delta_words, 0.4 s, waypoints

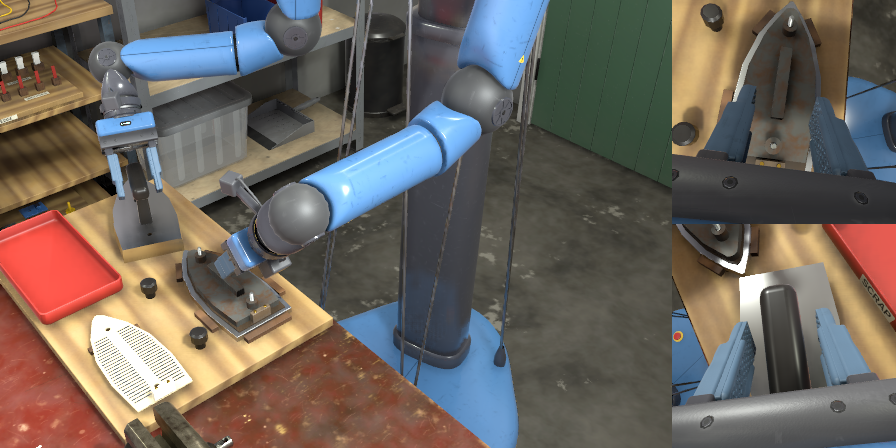R -342 745 1123, 24 72 -65, -94 0 -34, 52. L -149 730 908, -44 73 52, 77 0 64, 46. Base. Camera 1623, -1 59 81, 100 1 0

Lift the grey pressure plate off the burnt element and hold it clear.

R right 0 L right 0 ccw 1 close 3 B500500500
